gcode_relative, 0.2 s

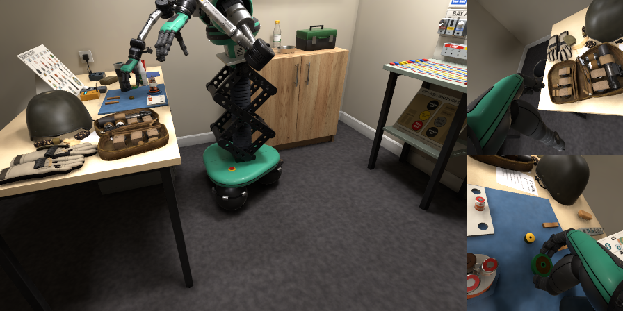R 563 -26 810, 0 1 -100, 70 71 0, 40, tips 15 20 124, 24 75 125, 6 76 125, -10 42 58, -22 41 52. L 346 478 1031, 0 1 -100, -85 -53 -1, 96, tips 15 12 123, 21 -106 124, 4 -106 125, -12 -107 122, -28 -104 102. Base. Camera 388 1541 1207, -19 -84 -51, -97 25 -5

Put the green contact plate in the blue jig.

T1 G91 G1 X-0.1 Y-0.3 Z-24.2 A0.0 B0.0 C0.0 S25.2
